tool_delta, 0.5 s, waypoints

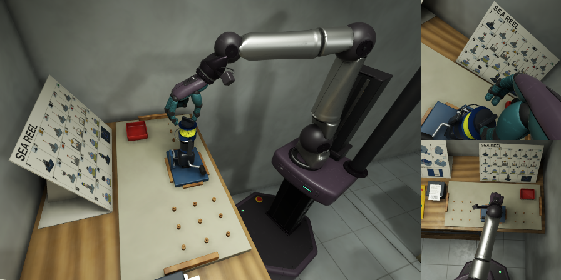R -43 385 549, 0 100 -1, -97 -1 -23, 41, tips 10 18 124, 24 74 125, 7 74 126, -10 40 66, -21 39 60. Base. Camera 1484, 6 64 77, 100 -9 0

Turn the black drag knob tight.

R500534501500500486493t508501500i500500500m500500500r500500500l500500500 B500500500
